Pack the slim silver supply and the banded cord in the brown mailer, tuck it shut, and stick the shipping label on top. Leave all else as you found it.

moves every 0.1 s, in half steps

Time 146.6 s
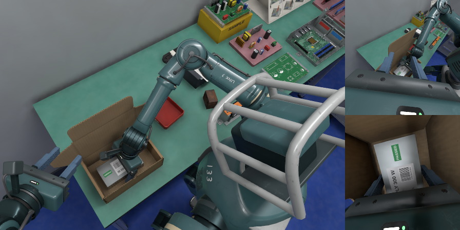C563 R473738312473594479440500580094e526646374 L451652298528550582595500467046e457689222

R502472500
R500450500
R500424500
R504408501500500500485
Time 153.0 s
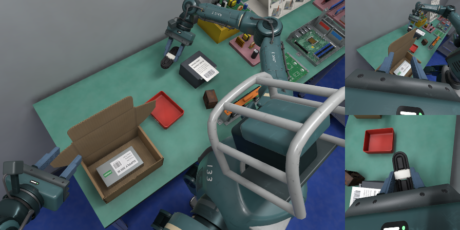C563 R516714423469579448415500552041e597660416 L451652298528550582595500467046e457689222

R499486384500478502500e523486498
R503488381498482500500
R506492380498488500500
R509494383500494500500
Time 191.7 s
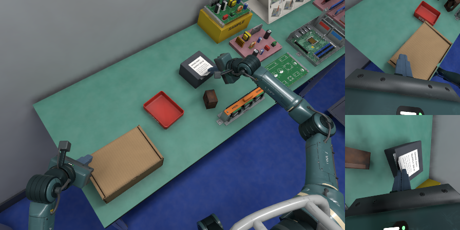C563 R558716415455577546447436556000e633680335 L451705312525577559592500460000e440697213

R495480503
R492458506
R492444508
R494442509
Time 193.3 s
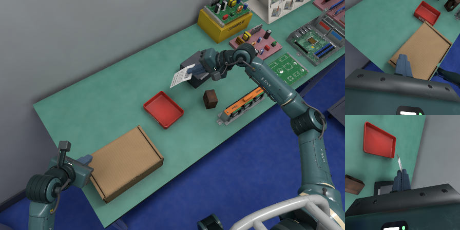C563 R530693391428568512435427519000e624677338 L451705312525577559592500460000e440697213

R426502401499454510500
R427502399499458510500
R427502399499462510500
R430498402500466508500
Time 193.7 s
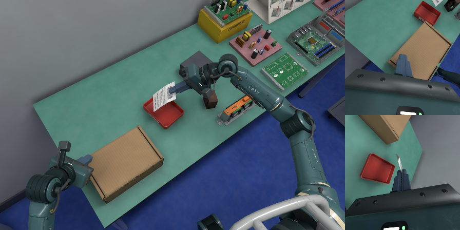C563 R516693372423563491437422501000e618681338 L451705312525577559592500460000e440697213

R432498402500468508500
R431500400500468508500
R433498400500470506500
R434498403500472506500
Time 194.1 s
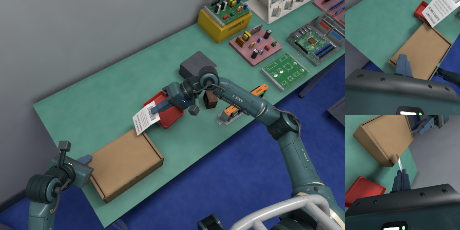C563 R499693348424558471444419484000e608684338 L451705313525577559592500460000e440697213

R433498400500470508500
R433500400500470506500
R436498403500472506500
R441498409500474506500
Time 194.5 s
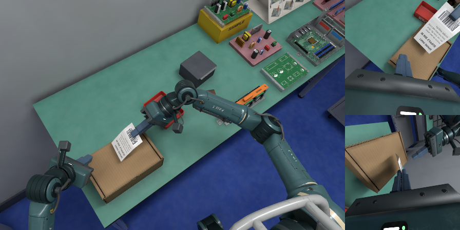C563 R486693329428555457452416474000e594687336 L451705312525577559592500460000e440697213

R454498429500480506500
R467500452499486504500
R485500478500492502500
R496500493
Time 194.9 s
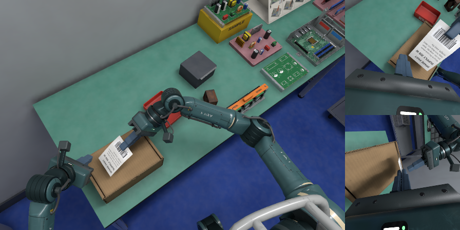C563 R478693318432553449458415468000e585687333 L451705312525577559592500460000e440697213

hold
hold
R500518500
R502536500
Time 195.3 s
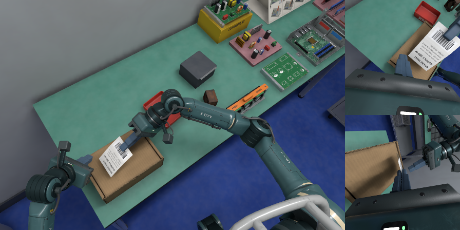C563 R478695317432553449458415468000e585688333 L451705312525577559592500460000e440697213

R505542503
R508536508 L504502501
R510532509 L523508500
R512528509 L546516497
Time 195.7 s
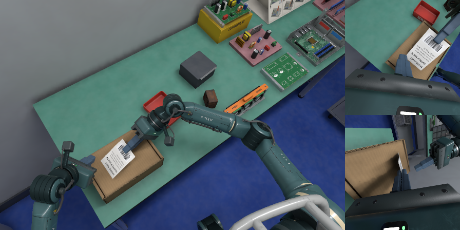C563 R479702319432553449458415468000e587692333 L453706312525577559592500460000e440697213

R512528509 L563520495
R510528509 L565522496
R509526506 L554522497
R507526506 L540522498
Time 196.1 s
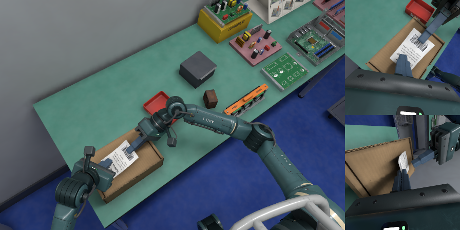C563 R482709321432553449458415468000e590695332 L467711312525577559592500461000e442701212

R505524503 L523522498
R505522503 L510524501
R504514501 L504524501
L500522500
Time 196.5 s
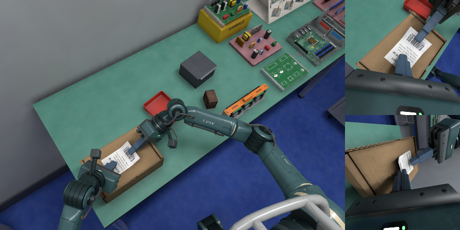C563 R483713321432553449458415468000e591698331 L470716311525577559592500460000e443703211

L498514500
hold
hold
R498498500498500500514
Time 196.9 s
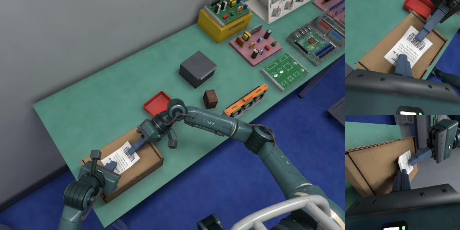C563 R483712321432553449458415468001e591698331 L470717311525576559592500460000e443703211

R498496500
R496494499
R498494500
R510488509e508486508
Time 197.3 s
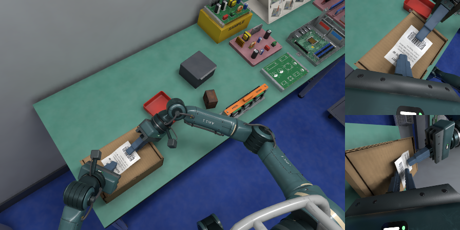C563 R482711321432553449458415469014e591697331 L470717311525576559592500460000e443704211

R522482518500500500540
R531476524500500500540
R534476527500498500540 L500504502
R543468536500498500540 L508494508e504506516
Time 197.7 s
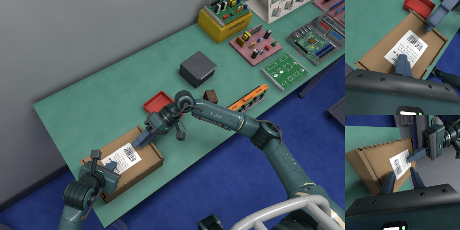C563 R490706326432553449458415468045e596694334 L470717311525577559592500460000e443703211

R553462542500500500536 L519488515
R566454550 L524498519
R574448556 L523512516
R573450556 L512512509
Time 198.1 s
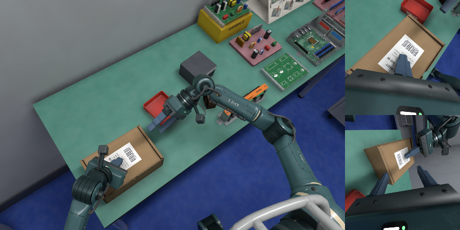C563 R505695337432553449458415468077e606690336 L474717315525577559592500461000e445705216

R567454552
R553464542
R536476530 L503504503
R517488515 L514496510
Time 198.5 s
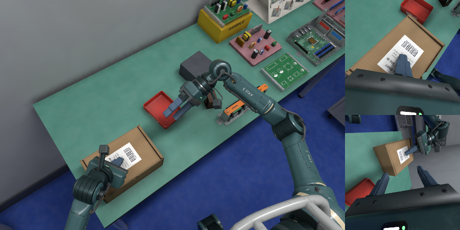C563 R515688345432553449458415468077e612685338 L475717315525577559592500461000e445705216

L524488519
L526496521
L523512516
L512514509
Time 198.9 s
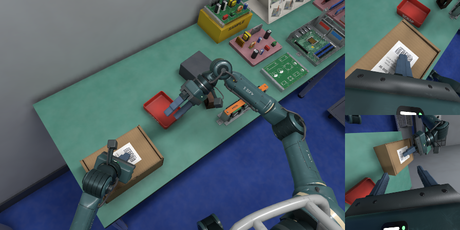C563 R515688345432553449458415468077e612685338 L480717319525577559592500461000e447706221

hold
hold
L503504503
L512494509
L524488519
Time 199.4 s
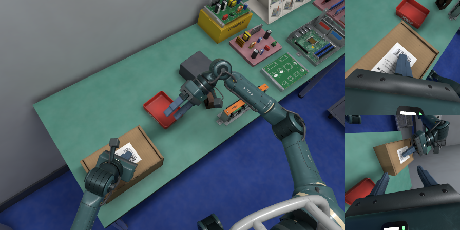C563 R515688345432553449458415468077e612685338 L482716321525577559592500461000e448706223

L526498521
L521514516
L512514509
hold
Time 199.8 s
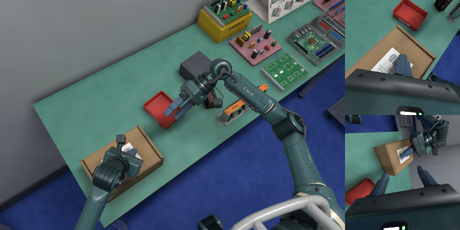C563 R515688345432553449458415468077e612685338 L486717323525577559592501461000e449707227

hold
hold
hold
L502484500
L500464500498500500540
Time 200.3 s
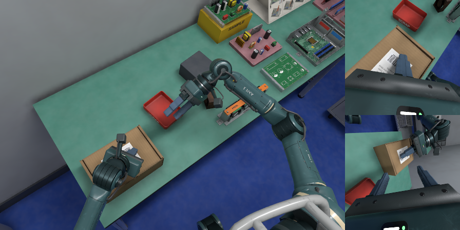C563 R515688345432553449458415468077e612685338 L486716323525577559592500461000e449706228

L493452494500500500540
L486456484500500500540
L471460470500500498540
L454464455500500500540
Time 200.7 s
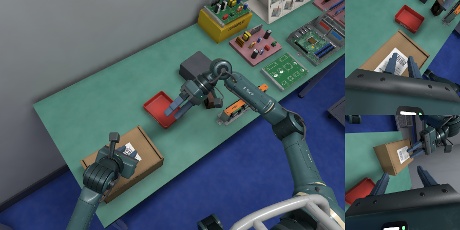C563 R515688346432553449458415468077e612685338 L481705319525577559592500461033e446702227

L441464442500500500540
L434462434500502500539
L429462430
L433462431500500500500e482478433
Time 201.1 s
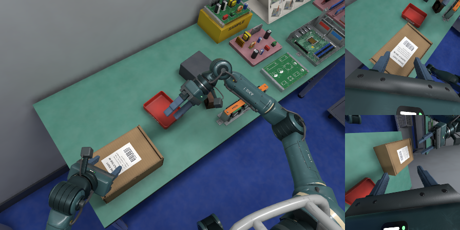C563 R515688345432553449458415468077e612685338 L466696304525576559592500460069e440696213

L446470445
L460478461
L478488480
L494498492
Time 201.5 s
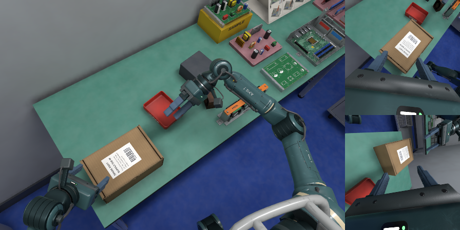C563 R515688345432553449458415468077e612685338 L459692297526576559592500460077e438693204

hold
hold
L500500502
hold
hold
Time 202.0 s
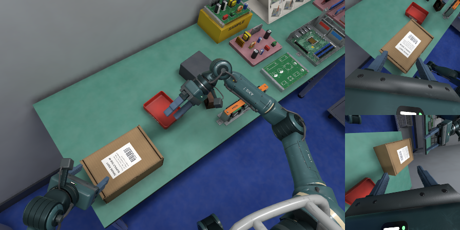C563 R515688345432553449458415468077e612685338 L459692297525577559592500460077e438693204

hold
hold
hold
hold
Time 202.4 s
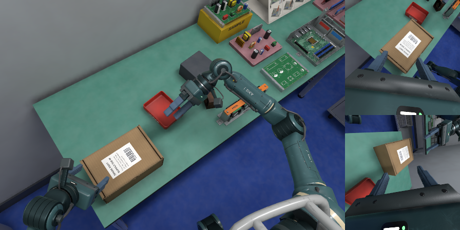C563 R515688345432553449458415468077e612685338 L459692297525577559592500460077e438693204

hold
hold
hold
hold
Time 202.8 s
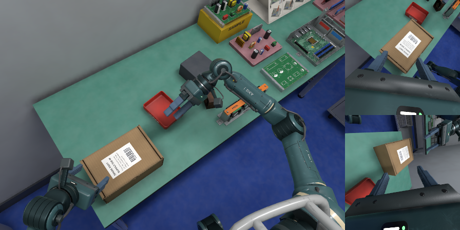C563 R515688345432553449458415468077e612685338 L459692297525577559592500460077e438693204

done
